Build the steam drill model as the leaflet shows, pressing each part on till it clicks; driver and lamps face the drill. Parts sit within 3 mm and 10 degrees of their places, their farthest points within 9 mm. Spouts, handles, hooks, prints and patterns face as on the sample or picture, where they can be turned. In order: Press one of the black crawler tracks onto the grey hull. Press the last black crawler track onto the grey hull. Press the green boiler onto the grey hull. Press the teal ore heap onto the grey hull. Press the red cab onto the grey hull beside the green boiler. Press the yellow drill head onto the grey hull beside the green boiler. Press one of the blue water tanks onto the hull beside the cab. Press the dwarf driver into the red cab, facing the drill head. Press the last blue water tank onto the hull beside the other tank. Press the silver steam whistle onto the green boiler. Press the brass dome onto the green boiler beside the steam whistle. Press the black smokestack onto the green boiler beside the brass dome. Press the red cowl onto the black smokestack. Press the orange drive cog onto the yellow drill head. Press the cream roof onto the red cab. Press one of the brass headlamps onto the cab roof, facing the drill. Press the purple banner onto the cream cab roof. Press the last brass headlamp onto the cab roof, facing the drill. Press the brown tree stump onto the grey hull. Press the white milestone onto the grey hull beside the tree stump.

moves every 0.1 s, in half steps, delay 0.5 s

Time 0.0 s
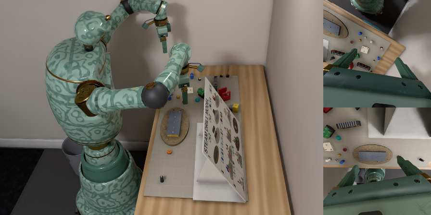C540 R501728545500600500513500401110e477673476 L482717637501600500488500599110e436679691

hold
R499486496500508500500
R501464489500520500500
R504436480500536500500 L497498500
R506414474500550500500
R507402468500558500500
R513400463500560500500
R523404456500562500500
R535412449498562501500
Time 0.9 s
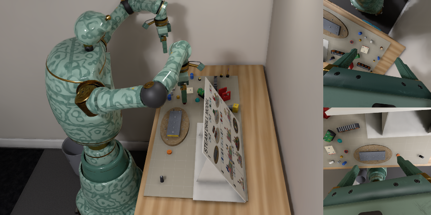C540 R501723544500600500503500400110e476671476 L482717637501600500488500599110e436679691

R550426439497562500500
R562442431497562500500
R572460428499562498500
R580476427499562498500
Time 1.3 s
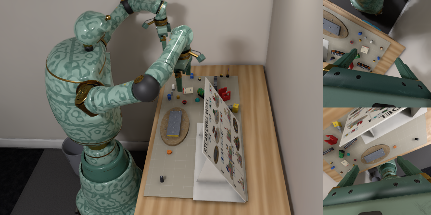C540 R504702536500600501461501408110e470662473 L481717637501600500488500599110e436679691

R581486428497560500500
R576490432497556500500
R563492444499548498500
R544496460499534498500
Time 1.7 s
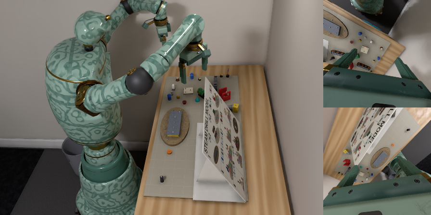C540 R516687523500600500423500436110e466655474 L481717637501600500487500599110e436679691

R526498478499518498500
R511500491
hold
R500500500499500498500
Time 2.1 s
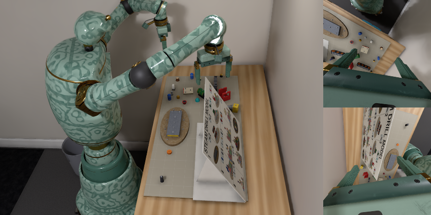C540 R532684508499600501403499475110e469654481 L482717637501600500487500599110e436679691

hold
hold
hold
B500499495
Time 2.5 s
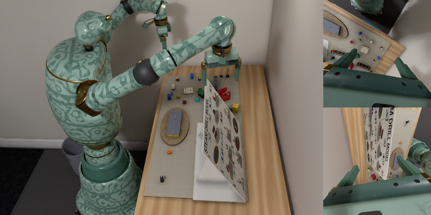C540 R537683504500600501401500487110e472655487 L482717637501600500488500599110e436679691

B498495484
B496490468
R496500493500500500500 B495486453
B494483442
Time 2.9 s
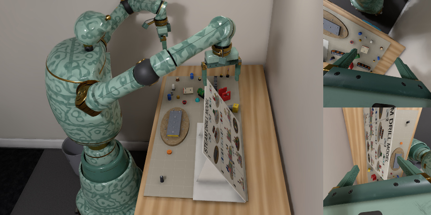C540 R537683504500600500401500487110e472655487 L482717637501600500488500599110e436679691

B492481434
B491480430
B491480430
B492481435
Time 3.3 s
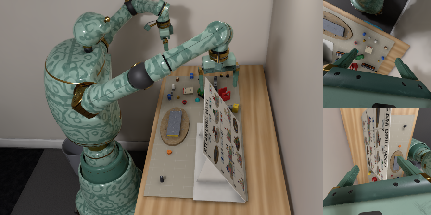C540 R532683492500600500400500494110e467655481 L485717628501600500494500600110e441679686

B494483443
B495487455
B497491470
B498496486
